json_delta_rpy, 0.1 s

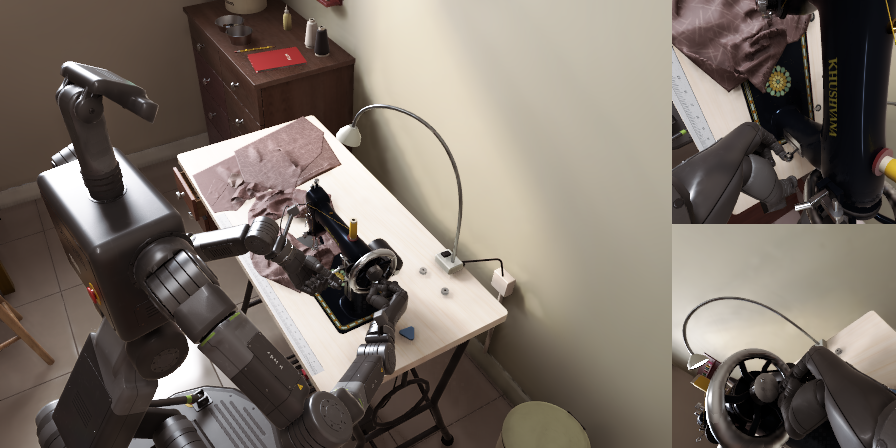R 479 -228 917, 25 97 0, 97 -25 0, 0, tips 21 43 80, 18 44 123, 6 44 75, -10 40 66, -22 38 60. L 408 -158 891, 41 -89 -21, -22 -32 92, 13, tips 15 -27 124, 15 -67 125, 6 -43 74, -10 -40 66, -21 -39 60. Base. Camera -204 -904 1967, 47 57 -67, 77 -63 0

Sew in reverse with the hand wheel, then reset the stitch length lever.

{"right": {"position": {"x": -3.9, "y": 1.5, "z": 17.0}, "index": {"index_x": 0.0, "index_y": 1.3, "index_z": 0.1}}, "left": {"position": {"x": 0.4, "y": 0.0, "z": -0.2}, "grip": 0.00}}
